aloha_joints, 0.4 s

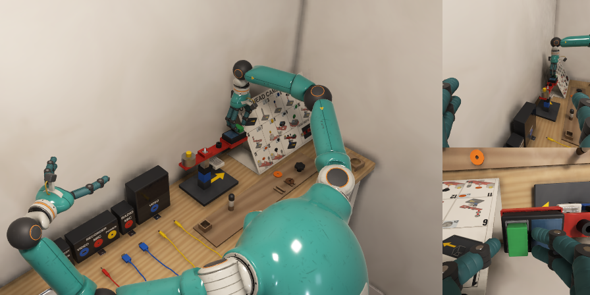R joints 113 69 -100 65 -64 90 106, 554 -374 226, -2 4 -100, 0 100 4, 35, tips 0 -27 146, 12 26 147, -12 26 146. L joints 56 49 39 93 103 -97 62, 467 343 469, 50 -87 -7, -87 -49 -11, 126, tips 0 75 145, 12 -74 147, -12 -74 147. Torso joints 475. Base. Camera -445 738 1297, 55 -56 -62, -70 -71 2
[0.980, 0.861, 0.686, 1.623, 1.795, -1.696, 1.084, 1.00, 0.000, 0.075, 0.145, 0.012, -0.074, 0.147, -0.012, -0.074, 0.147, 1.969, 1.213, -1.740, 1.132, -1.123, 1.565, 1.847, 0.28, 0.000, -0.027, 0.146, 0.012, 0.026, 0.147, -0.012, 0.026, 0.146, 0.475, 0.000, 0.000, 0.000]

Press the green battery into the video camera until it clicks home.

[0.980, 0.861, 0.686, 1.623, 1.795, -1.696, 1.084, 1.00, 0.000, 0.075, 0.145, 0.012, -0.074, 0.147, -0.012, -0.074, 0.147, 1.961, 1.214, -1.737, 1.138, -1.117, 1.558, 1.849, 0.23, 0.000, -0.022, 0.146, 0.012, 0.022, 0.147, -0.012, 0.023, 0.147, 0.475, 0.000, 0.000, 0.000]
